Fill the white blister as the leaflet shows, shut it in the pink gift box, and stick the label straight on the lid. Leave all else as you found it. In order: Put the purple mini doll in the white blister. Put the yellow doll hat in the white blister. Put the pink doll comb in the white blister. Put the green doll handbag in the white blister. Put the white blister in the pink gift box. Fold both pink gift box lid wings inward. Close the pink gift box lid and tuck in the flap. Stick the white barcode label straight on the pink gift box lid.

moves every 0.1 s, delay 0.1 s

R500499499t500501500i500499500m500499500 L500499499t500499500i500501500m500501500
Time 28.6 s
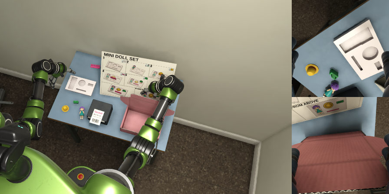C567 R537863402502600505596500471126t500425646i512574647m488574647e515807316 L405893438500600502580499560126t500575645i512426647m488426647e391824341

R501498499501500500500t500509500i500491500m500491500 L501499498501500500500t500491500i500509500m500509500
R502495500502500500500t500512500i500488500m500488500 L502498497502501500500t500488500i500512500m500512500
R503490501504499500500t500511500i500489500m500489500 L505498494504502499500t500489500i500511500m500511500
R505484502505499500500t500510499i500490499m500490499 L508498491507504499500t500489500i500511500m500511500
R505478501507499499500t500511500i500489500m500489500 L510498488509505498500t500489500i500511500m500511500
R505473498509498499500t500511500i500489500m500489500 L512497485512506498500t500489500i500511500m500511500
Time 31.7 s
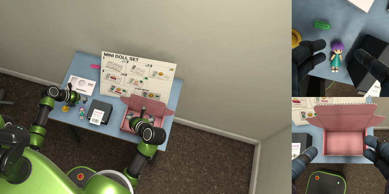C567 R517831362510582557598500481071t500455645i512544647m488544647e489828263 L430899403518598510598481511044t500531645i512470647m488470647e391828313

L506504494494503499500
L503502496
hold
hold
hold
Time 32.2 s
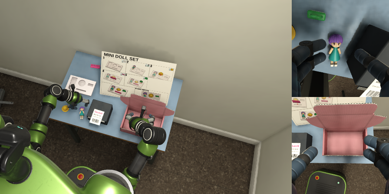C567 R517831362510582557598500481071t500455645i512544647m488544647e489828263 L432901401518598502598482508044t500531645i512470647m488470647e391828315

L500500499
hold
hold
R500499498 L500499498500501500500
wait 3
L500500499
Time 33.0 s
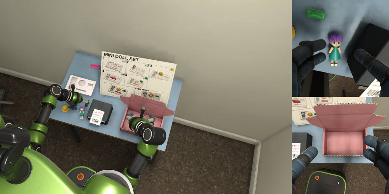C567 R517831362510582557598500481071t500455645i512544647m488544647e489828263 L432901400518598501598482508044t500531645i512470647m488470647e391828315

L500504500
L500508500
L499515501
L499519501
L499521500
L499520499
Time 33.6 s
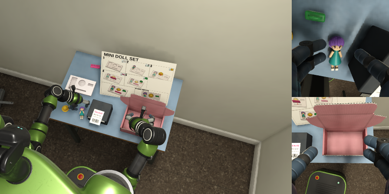C567 R517831362510582557598500481071t500455645i512544647m488544647e489828263 L432906401518598501598482508044t500531645i512470647m488470647e391828317

L500515499
L500510499
L500505499
hold
hold
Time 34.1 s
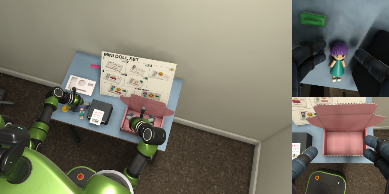C567 R517831362510582557598500481071t500455645i512544647m488544647e489828263 L432912401518598501598482508044t500531645i512470647m488470647e392827320

hold
Lt500496500i500505500m500505500
hold
Lt500496500i500505500m500505500
Lt500496500i500505500m500505500
Lt500496500i500505500m500505500
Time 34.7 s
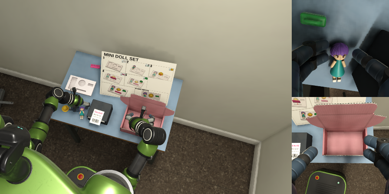C567 R517831362510582557598500481071t500455645i512544647m488544647e489828263 L432912401518598501598482508035t500527645i512475647m488475647e392827320

Lt500496500i500505500m500505500
Lt500496500i500505500m500505500
Lt500496500i500505500m500505500
Lt500496500i500505500m500505500
Lt500496500i500505500m500505500
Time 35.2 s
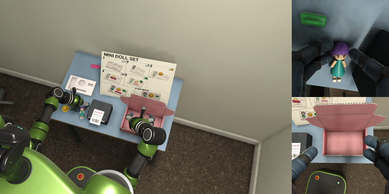C567 R517831362510582557598500481071t500455645i512544647m488544647e489828263 L432912401518598501598482508022t500521645i512482647m488482647e392827320

Lt500500501i500501500m500501500
Lt500496498i500503498m500504498
Lt500491496i500506497m500507497
Lt500488495i500508497m500509497
hold
Lm500509497
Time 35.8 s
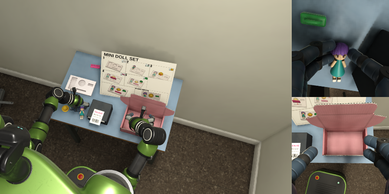C567 R517831362510582557598500481071t500455645i512544647m488544647e489828263 L432912401518598501598482508018t500519644i512484646m488483646e392827320

Lt500491497i500508497
hold
Lt500492498m500507498
hold
hold
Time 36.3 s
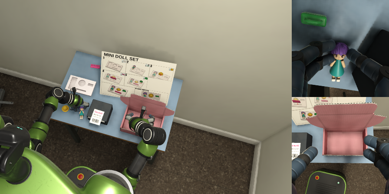C567 R517831362510582557598500481071t500455645i512544647m488544647e489828263 L432912401518598501598482508016t500518644i512484646m488485646e392827320

L500498500
L500496500
L500490500t500492497i500509497m500508497
L500484500501500501500
L501475503503502501500
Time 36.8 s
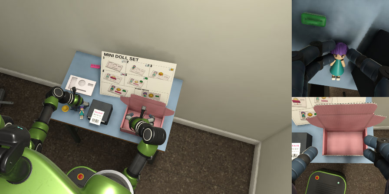C567 R517831362510582557598500481071t500455645i512544647m488544647e489828263 L432911401518598501598482508016t500518644i512484646m488485646e392828319

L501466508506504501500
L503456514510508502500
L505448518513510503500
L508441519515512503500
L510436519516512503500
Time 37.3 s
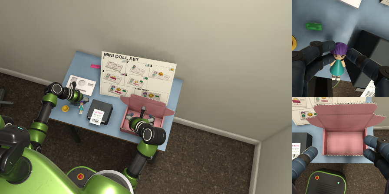C567 R517831362510582557598500481071t500455645i512544647m488544647e489828263 L434896405517598511598483498016t500518644i512484646m488485646e391828316

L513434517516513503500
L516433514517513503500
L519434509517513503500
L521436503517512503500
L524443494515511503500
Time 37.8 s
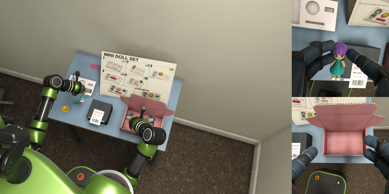C567 R517831362510582557598500481071t500455645i512544647m488544647e489828263 L441868412521593531596487476016t500518644i512484646m488485646e391828315

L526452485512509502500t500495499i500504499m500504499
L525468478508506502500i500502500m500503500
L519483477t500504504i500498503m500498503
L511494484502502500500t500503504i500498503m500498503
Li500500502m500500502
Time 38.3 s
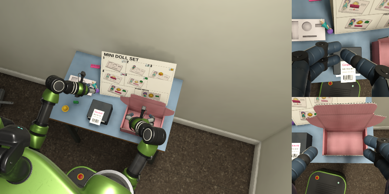C567 R517831362510582557598500481071t500455645i512544647m488544647e489828263 L450849405524587544593493463000t500509642i512493644m488493644e390828311

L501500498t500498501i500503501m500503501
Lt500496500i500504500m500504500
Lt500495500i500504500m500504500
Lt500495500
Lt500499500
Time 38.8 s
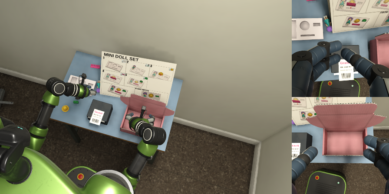C567 R517831362510582557598500481071t500455645i512544647m488544647e489828263 L451849403525586544592493462000t500509645i512494646m488494646e389828309

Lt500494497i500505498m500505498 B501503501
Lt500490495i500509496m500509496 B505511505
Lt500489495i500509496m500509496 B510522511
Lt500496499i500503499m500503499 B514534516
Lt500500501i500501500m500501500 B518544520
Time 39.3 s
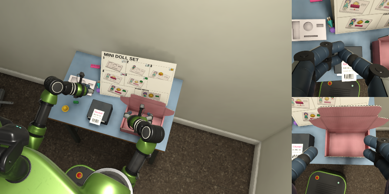C567 R515831364509581557598501483071t500455645i512544647m488544647e486828268 L449848405524586545593493463000t500505644i512497646m488498646e385828313

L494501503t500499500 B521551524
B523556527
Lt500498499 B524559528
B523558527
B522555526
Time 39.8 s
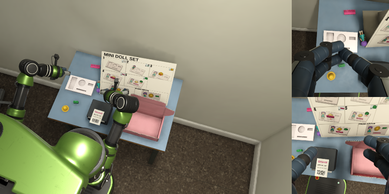C567 R482831397504582558600500492071t500455645i512544647m488544647e466828295 L412849431520586546596493472000t500506645i512497646m488497646e361828331

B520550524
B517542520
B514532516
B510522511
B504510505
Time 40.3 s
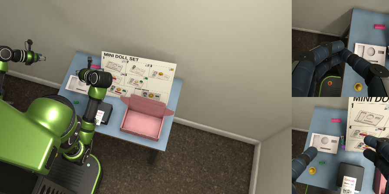C567 R454831420500582558600500500071t500455645i512544647m488544647e445828318 L382849448517586547598492480000t500506645i512497646m488497646e338828345

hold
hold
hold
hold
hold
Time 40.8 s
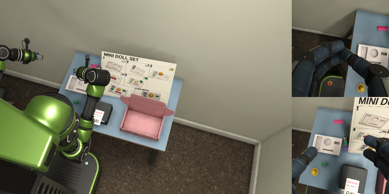C567 R451830422499581558600500501071t500455645i512544647m488544647e443828320 L378848450516586548598493481000t500506645i512497646m488497646e336828346

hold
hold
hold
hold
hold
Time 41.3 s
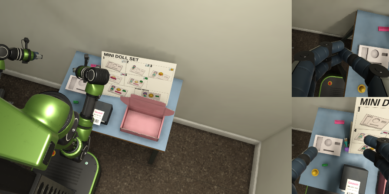C567 R450831423499582558600500501071t500455645i512544647m488544647e443828320 L377849451516586548598493481000t500506645i512497646m488497646e336828346

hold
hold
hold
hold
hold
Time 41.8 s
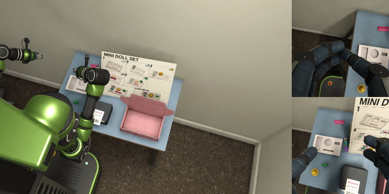C567 R450831423499582558600500501071t500455645i512544647m488544647e443828320 L378849450516586548598493481000t500506645i512497646m488497646e336828346

R500501498 L500501498
R500506498e500506500 L500505498e500506500
R500512499e500513501 L500512499e500513501
R499519499e500521501 L499520499e500521501
R499525499e500525500 L499526500e500525500
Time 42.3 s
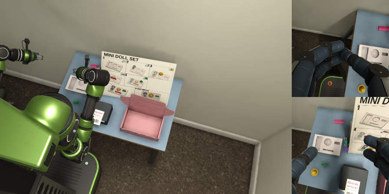C567 R450833423499582558600500501071t500455645i512544647m488544647e443829320 L378851450516586548598493481000t500506645i512497646m488497646e336829346

R500532499e499527497 L500532499e500526499
R500531499e499526498 L500530499e500526499
R500528499e500526499 L500528498e500526499
R500525499e500526500 L500525499e500526500
R499525499e500526500 L500525499e500526500
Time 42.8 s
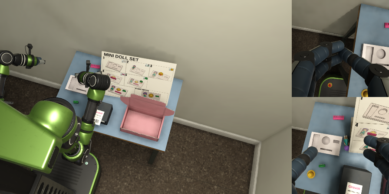C567 R450845423499582558600500501071t500455645i512544647m488544647e443840319 L378863450516586548598493481000t500506645i512497646m488497646e336840345

R499524499e500526501 L500524499e500526501
R499525499e500526501 L499524499e500526501
R500525499e500526501 L499525499e500526501
R500525499e500526501 L499525499e500526501
R500526499e500526500 L500526499e500526500
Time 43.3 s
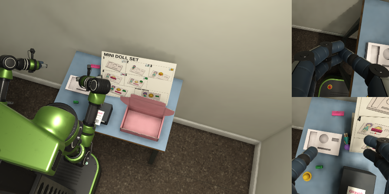C567 R450856423499582558600500501071t500455645i512544647m488544647e443852319 L378874450516586548598493481000t500506645i512497646m488497646e336851345

R500525499e500526501 L500525499e500526501
R500525499e500526500 L500525499e500526501
R500524499e500526501 L500524499e500526501
R500524499e500526501 L500524499e500526501
R500521499e501526503 L500521499e500526502
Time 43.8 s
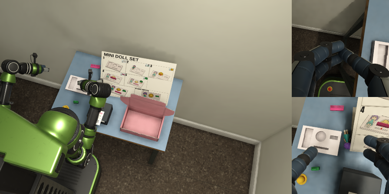C567 R450867423499582558600500501071t500455645i512544647m488544647e443863319 L378886450516586548598493481000t500506645i512497646m488497646e336863345

R500515499e501522504 L500516499e501522502
R499508499e501514503 Le500514502
hold
hold
hold
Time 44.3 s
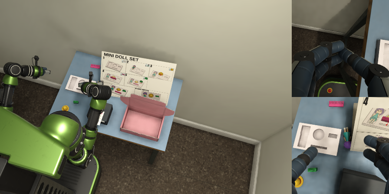C567 R450873423499582558600500501071t500455645i512544647m488544647e443871320 L378892450516586548598493481000t500506645i512497646m488497646e336871346

hold
hold
hold
R500500499
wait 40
R499497498500499502500t500508500i500493500m500493500 L503500499500502500500t500502500i500498500m500498500
R498494495500499506500t500512500i500488500m500488500 L509501497500505501500t500519503i500481503m500481503
R496488492500497511500t500512500i500488500m500488500 L519503495500511501500t500539502i500464502m500464502
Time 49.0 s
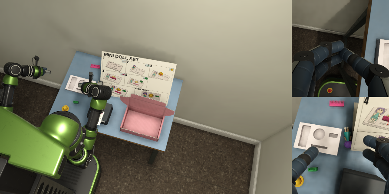C567 R450873423498582558600501502069t500457646i512543647m488543647e443871320 L378892450516586548598493481000t500506645i512497646m488497646e336871346

R493483488501496517500t500504500i500497500m500497500 L529504493500516502500t500542500i500461501m500461501
R491478485501494522500t500514497i500490498m500490498 L538505492500521503500t500531498i500471499m500471499
R490475482501493527500t500505499i500496499m500496499 L546506490500525503500i500480498m500480498
R489473481501492529500t500514497i500488498m500488498 L550507489499528503500
R489472481501492530500t500495502i500501501m500501501 L551507488499529503500
